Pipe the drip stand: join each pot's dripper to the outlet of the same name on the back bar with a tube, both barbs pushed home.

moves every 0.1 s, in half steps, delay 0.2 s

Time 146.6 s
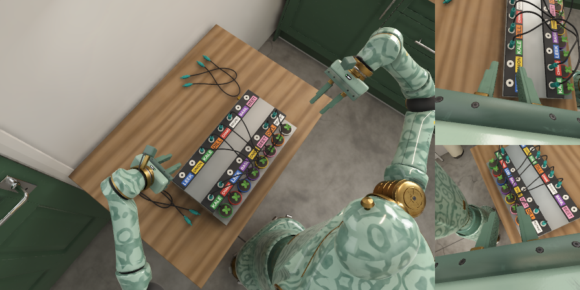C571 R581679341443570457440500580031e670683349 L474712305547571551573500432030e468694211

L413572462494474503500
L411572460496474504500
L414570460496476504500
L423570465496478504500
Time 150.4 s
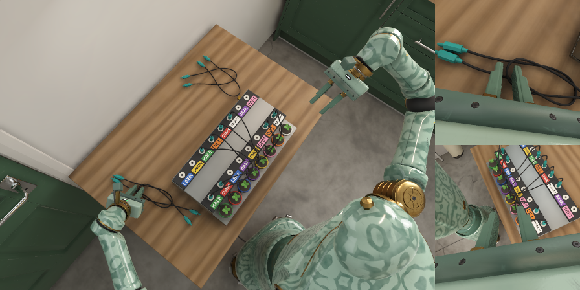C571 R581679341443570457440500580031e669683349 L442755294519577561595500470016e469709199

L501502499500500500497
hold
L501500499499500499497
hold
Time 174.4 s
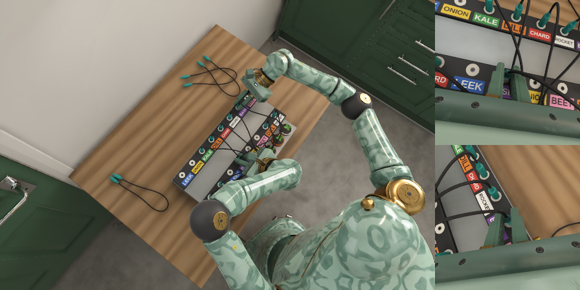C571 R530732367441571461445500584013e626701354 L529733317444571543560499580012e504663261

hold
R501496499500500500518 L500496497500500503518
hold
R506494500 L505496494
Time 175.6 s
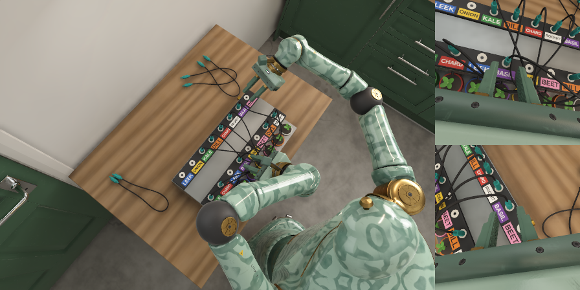C571 R542718375441571461445500584031e634692355 L539718309443571542560500580030e511650257

R574420506500506500500 L492456462500518500500
R578426491500508500500 L447478466499528499500
R583438482500510500500 L417492468499536499490
R593460477500510500500 L401500468499538499500
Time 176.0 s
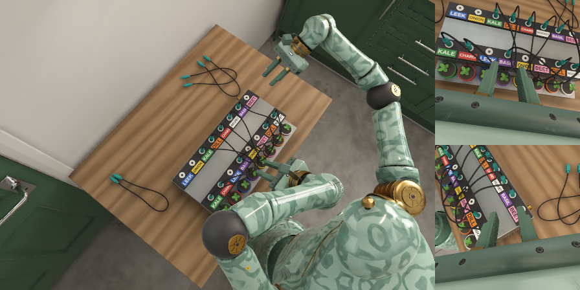C571 R557701379439571463448500586031e646685355 L542706301448571547567500574030e505645247

R601478474500510500500 L400498466499540499500
R608490473499510499500 L403498466499540499500
R610492471499510499500 L403498466497540500500
R605486473499508499500 L400498466499538501500
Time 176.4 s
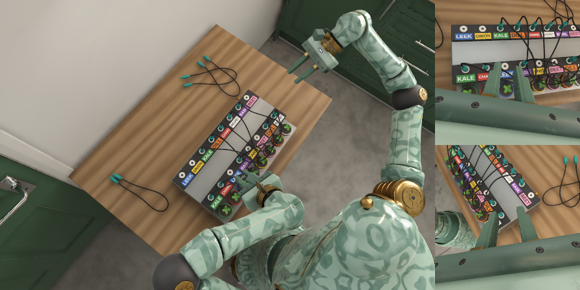C571 R577693374436570469455499589031e667686350 L522706294464572559586500552020e480656221

R594480476500508500500 L399498468499538501500
R572480482500506500500 L401504468499540501500
R546486489499504499500 L407514467497540500500
R522492494 L416534470497540500500
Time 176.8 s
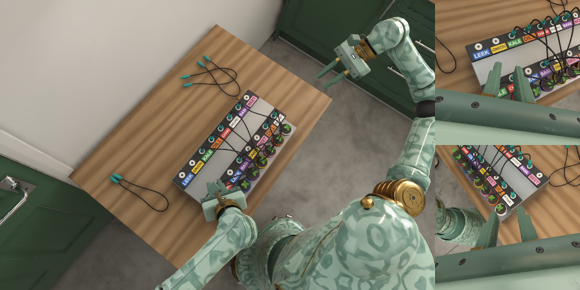C571 R597690369434570473462499592031e683687342 L502706288482574565597501525020e471674190

L424554475499540501500
L433570478499540501500
L439578478499538501500
L441580478499540501500
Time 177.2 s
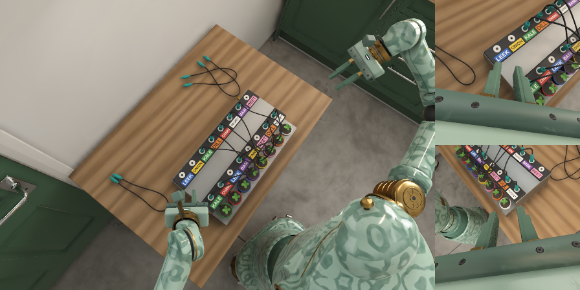C571 R602688368434570473462500593031e685687341 L486715282502575566600500496020e472686175

L443580479499540501500
L447580483497536503500e495510511
L457580487497530503500
L476574496499520501500
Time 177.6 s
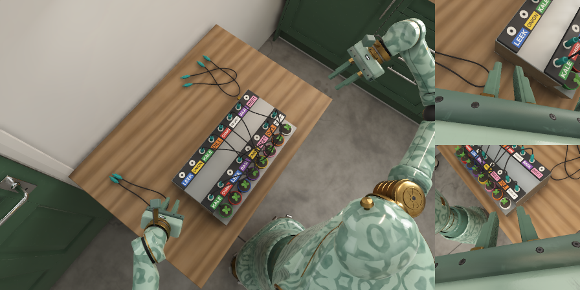C571 R602688368434570473462500593031e685687341 L474731278521575562595500468020e473690173

L490570502
L499554504
L503536503
L503516503501500501500
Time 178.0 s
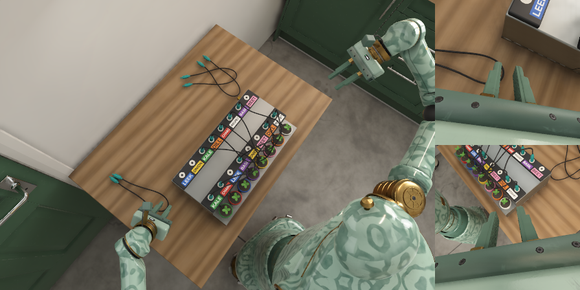C571 R601688368434570473462500593031e685687341 L469747277528576558590500457020e471693177

hold
hold
L501498499
hold
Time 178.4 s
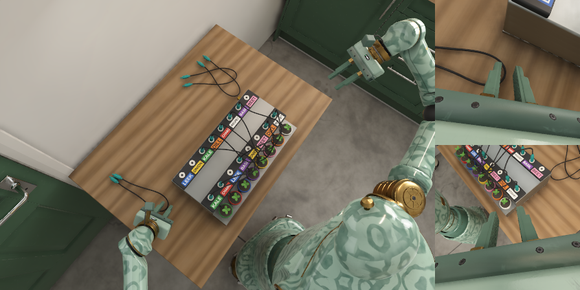C571 R602688368434570473462500593031e685687341 L469750278527576559590500457020e471694177

L500502500
L500506500
L500508500497500500500
L501508501
L501508501
L501510501
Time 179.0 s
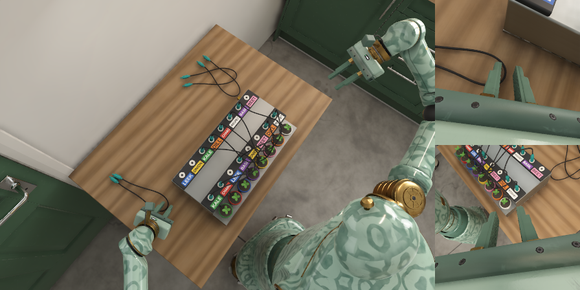C571 R601688368434570473462500593031e685687341 L469751278527577558590500457020e471694178

L500510500
L500510500
L500510500
L501510499
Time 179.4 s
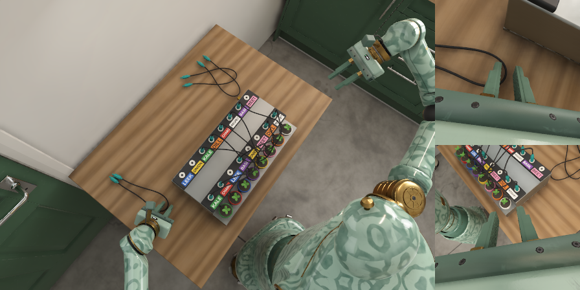C571 R601688368434570473462500593031e685687341 L469754278527577558590500457020e471695179

L501510499
L501512499
L500512500
L500500500
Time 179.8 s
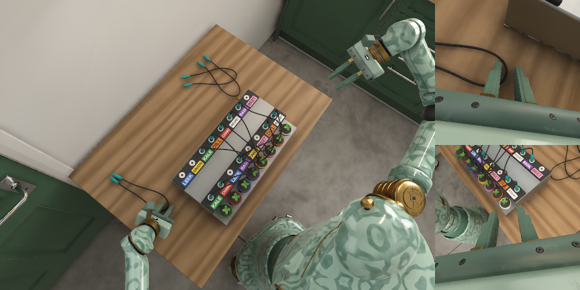C571 R602688368434570473462500593031e685687341 L469756278527577558590500457020e471695179

hold
hold
hold
hold
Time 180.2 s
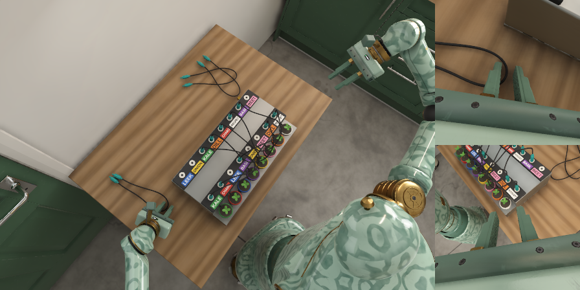C571 R601688368434570473462500593031e685687341 L469756278527577558590500457020e471695179

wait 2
L500502500500500500496
hold
L500502500500500500496
hold
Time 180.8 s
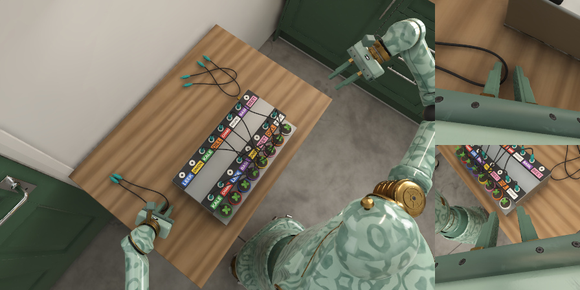C571 R602688368434570473462500593031e685687341 L469756278528577558590500457016e471695179

L500502500500500500497
hold
L500502500500500500497
hold
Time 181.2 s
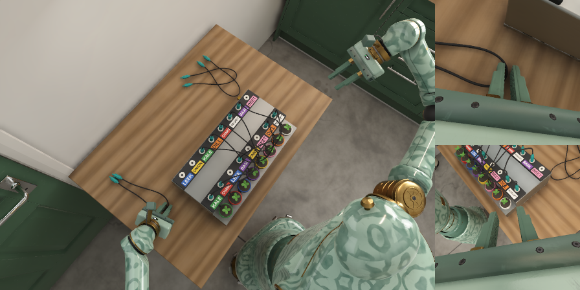C571 R602688368434570473462500593031e685687341 L469756278528577558590500457011e471695179

L500502500500500500497
hold
hold
hold
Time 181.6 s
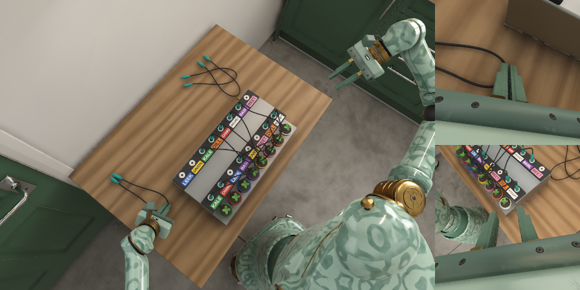C571 R602688368434570473462500593031e685687341 L469756278528577558590500457002e471695179

R498506487 L500498500
R496516472 L500492500499500501506
R493530449 L497478500499498501500
R491542431 L494464503
R486550421501500499500 L487452505501496499500
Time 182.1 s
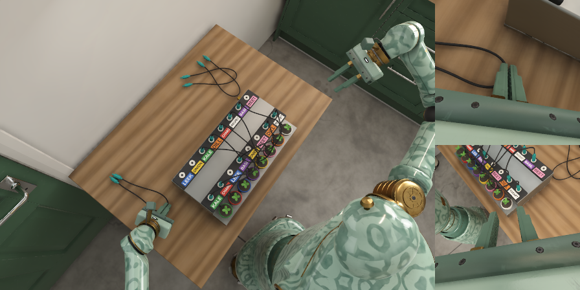C571 R601691364434570473462500593031e688689339 L469755278527577558590500457003e471695179

R482552420 L480438509501494499500
R475550433500498500500 L475422512503492500500
R472544451 L472410515501490501500
R474532472 L469402518501490499500
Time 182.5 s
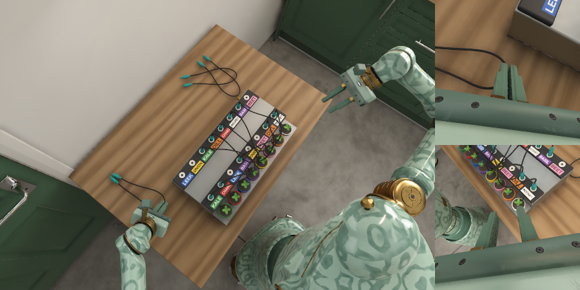C571 R597701348435571474463500593031e694691334 L466744280525577559592500461003e471692179

R480520486 L467396518501490499500
L468392516503492500500e496466521
R497502497 L471390514501492501500e498460523
L475390512500492500500e499458527
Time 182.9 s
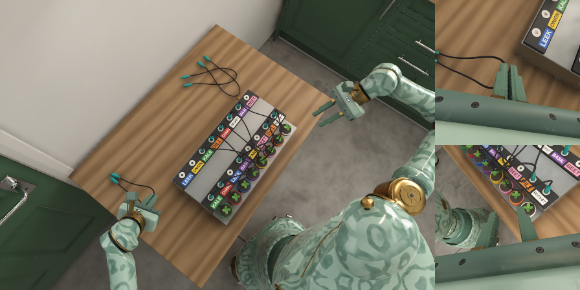C571 R592707343435571473462500592031e693691335 L459723283521576562595500467003e470686182

L478388512501492499500e501458531
L478388512e502454535
L479388511501496501500
L481388512501494501500
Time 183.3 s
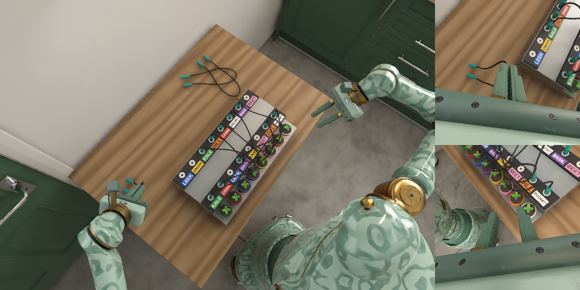C571 R592707343435571473462500592031e693691335 L454700286519575563596499472003e470677189

L482388510501494501500
L480388509500494500500
L481388512500494500500
L485392513
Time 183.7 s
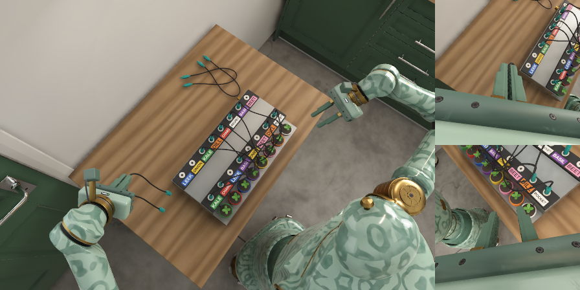C571 R592707343435571473462500592031e693691335 L449677288516575564597500476003e472666199

L493398513501496501500
L506412514503494500500
L522426518503494500500
L540442521501494501500
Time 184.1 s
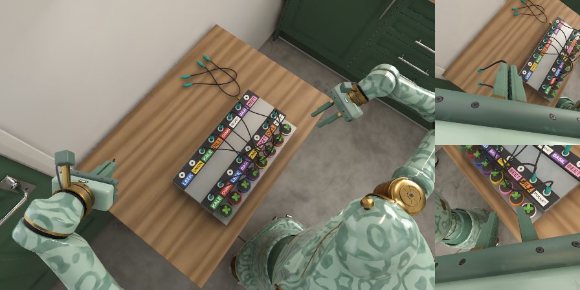C571 R592707343435571473462500592031e693691335 L447655291514574565598500479003e479653212

L557456524501494501500
L577470526500494500500
R501498499 L593484527501496499500
L604494529501496499500
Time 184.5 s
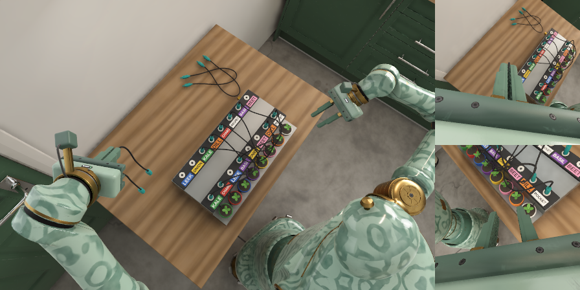C571 R592707343435571473462500592031e693691335 L456644296511574567599500484003e483648213

L608498531501496499500e504494481
L611498531501496499500
L611500531501496499500
L611500531501496499500
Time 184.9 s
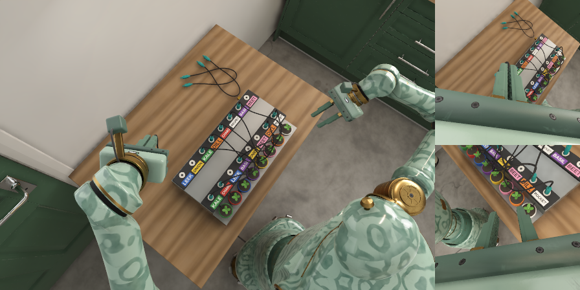C571 R592707343435571473462500592031e693691335 L477643302508574567599500487003e484647210

L610500532501496499500
L611500531501496499500
L611498531500496500500
L611498531500496500500
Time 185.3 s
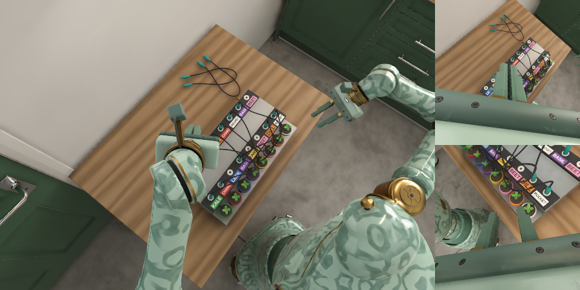C571 R592707343435571473462500592031e693691335 L500643309506573568600500491003e487643214

L611500531503496500500
L608502531503494500500
L608504531501494499500
L608508531
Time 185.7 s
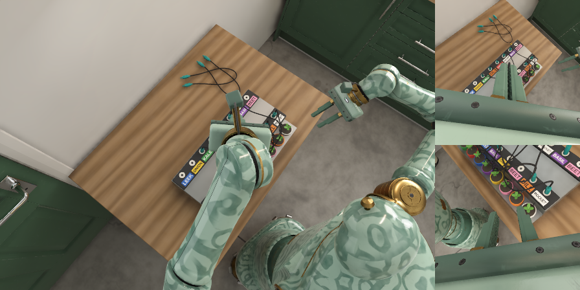C571 R592707343435571473462500592031e693691335 L523643315504572569600500494003e495637222

L608514531501496499500
L606520528
L604526527500496500500
L601532527500496500500
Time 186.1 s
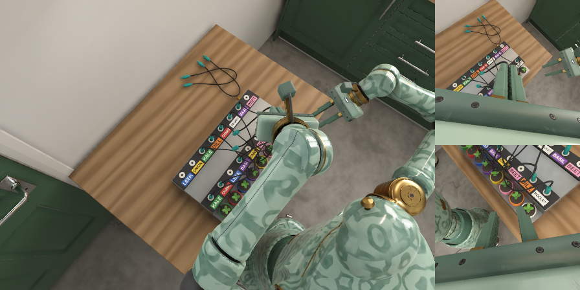C571 R592707343435571473462500592031e693691335 L545645322501572569600500498003e507633232

L597536528503494500500
L587536524
L577532520501496499500
L560526515
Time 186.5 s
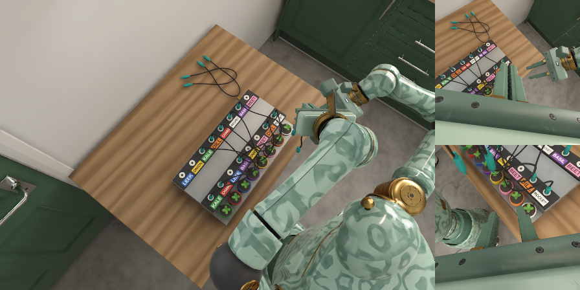C571 R592707343435571473462500592031e693691335 L566652328498571570600500502003e520631241

L547520511500498500500
L531512508
L520508505
hold
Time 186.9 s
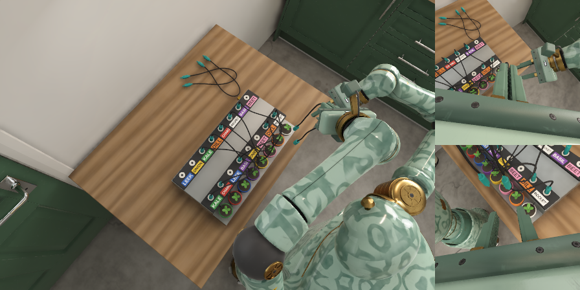C571 R592707343435571473462500592031e693691335 L578657331497571570600500504003e528632246

L503500500
hold
hold
hold
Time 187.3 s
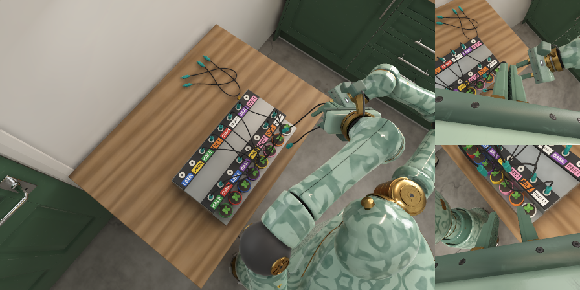C571 R592707343435571473462500592031e693691335 L580658332497571570600500504003e529632246

hold
hold
hold
hold
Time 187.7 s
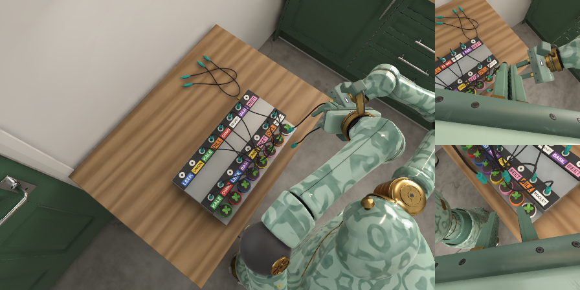C571 R592707343435571473462500592031e693691335 L580658332497571570600500504003e529632246

hold
hold
hold
hold
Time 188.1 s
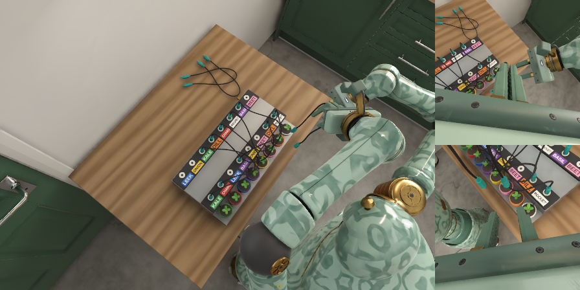C571 R592707343435571473462500592031e693691335 L580658332497571570600500504003e529632246

hold
hold
hold
hold
